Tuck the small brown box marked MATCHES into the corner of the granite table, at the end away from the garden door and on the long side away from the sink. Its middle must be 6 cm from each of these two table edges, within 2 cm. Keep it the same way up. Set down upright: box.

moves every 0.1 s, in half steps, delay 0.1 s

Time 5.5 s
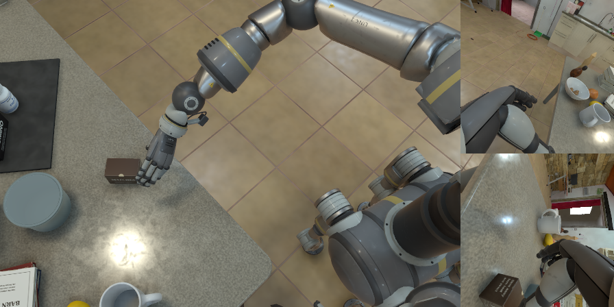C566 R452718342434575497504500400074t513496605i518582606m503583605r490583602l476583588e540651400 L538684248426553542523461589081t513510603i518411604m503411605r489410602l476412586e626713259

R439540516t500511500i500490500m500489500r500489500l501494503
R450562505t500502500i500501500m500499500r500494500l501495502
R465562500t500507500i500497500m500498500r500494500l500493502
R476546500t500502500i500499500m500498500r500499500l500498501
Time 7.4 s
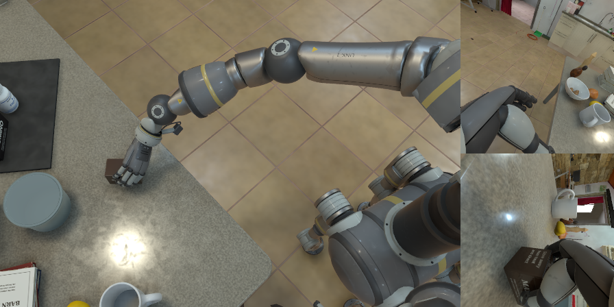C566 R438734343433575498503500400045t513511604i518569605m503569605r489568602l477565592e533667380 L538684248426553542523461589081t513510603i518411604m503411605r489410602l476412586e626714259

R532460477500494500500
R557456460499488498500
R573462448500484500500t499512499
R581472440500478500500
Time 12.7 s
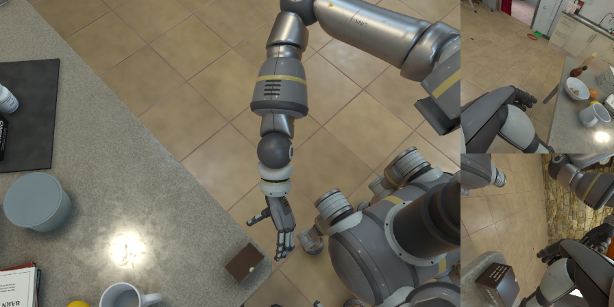C566 R524710297453575454570500429081t513493604i518586605m503586605r489586603l476586587e540646402 L538684248426553542523461589081t513510603i518411604m503411605r489410602l476412586e626713259

hold
hold
hold
hold
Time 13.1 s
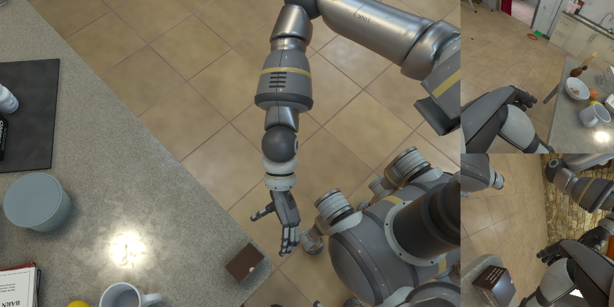C566 R526708298453575454570500429081t513493604i518586605m503586605r489586603l476586587e542645404 L538684248426553542523461589081t513510603i518411604m503411605r489410602l476412586e626713259

hold
hold
hold
hold
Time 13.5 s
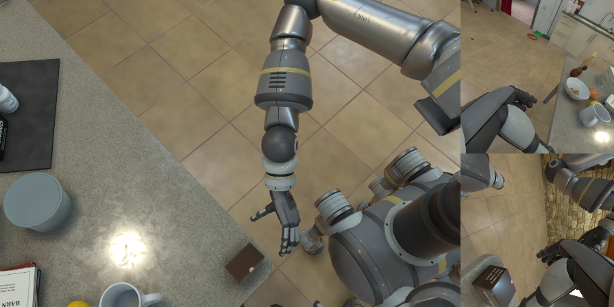C566 R526708298453575454570500429081t513493604i518586605m503586605r489586603l476586587e542645404 L538684248426553542523461589081t513510603i518411604m503411605r489410602l476412586e626713259

hold
hold
hold
hold
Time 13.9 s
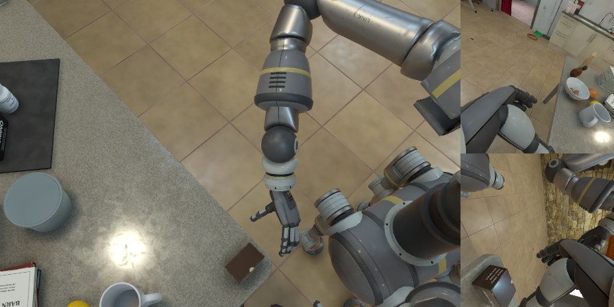C566 R526708298453575454570500429081t513493604i518586605m503586605r489586603l476586587e542645404 L538684248426553542523461589081t513510603i518411604m503411605r489410602l476412586e626713259

done
